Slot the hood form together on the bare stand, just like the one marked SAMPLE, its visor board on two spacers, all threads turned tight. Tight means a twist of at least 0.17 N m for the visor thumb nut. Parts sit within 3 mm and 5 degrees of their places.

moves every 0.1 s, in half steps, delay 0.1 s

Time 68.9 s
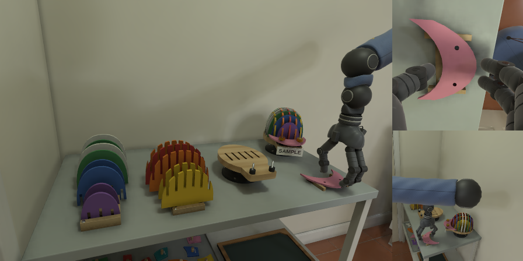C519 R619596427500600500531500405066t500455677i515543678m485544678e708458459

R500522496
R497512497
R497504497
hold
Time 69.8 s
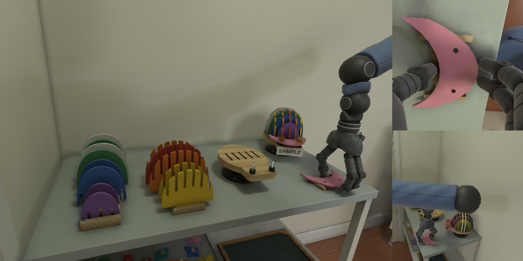C519 R619601427500600500531500405059t500459677i515540678m485540678e708465460

Rt500505500i500495500m500495500
Rt500505500i500495500m500495500
Rt500503499i500498499m500498499
Rt500508498i500494499m500494499
Rt500514496i500490497m500490497
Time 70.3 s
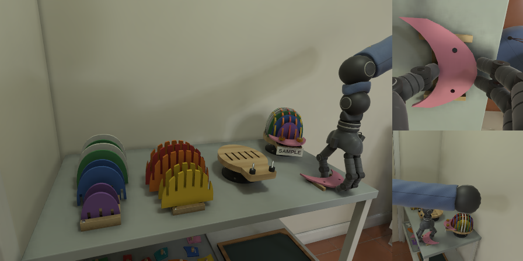C519 R619601427500600500531500405053t500462677i515537678m485537678e708465460

Rt500515496i500488497m500488497
R499492497t500515496
R499482497
R499472497
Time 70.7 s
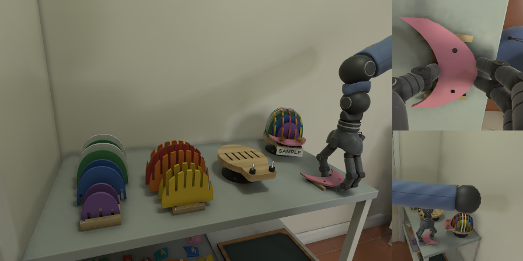C519 R619600427500600500531500405050t500463676i515536678m485536678e708464460

R499466497
R499470497
R499484497
hold
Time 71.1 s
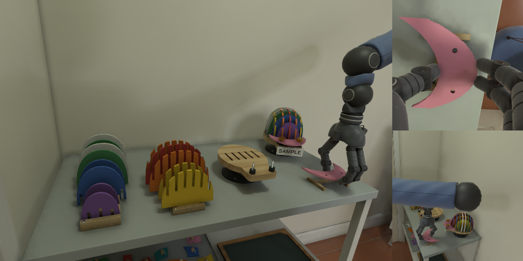C519 R619595427500600500531500405050t500463676i515536678m485536678e710461459

hold
R489472495
R471446492
R439432485e441450510
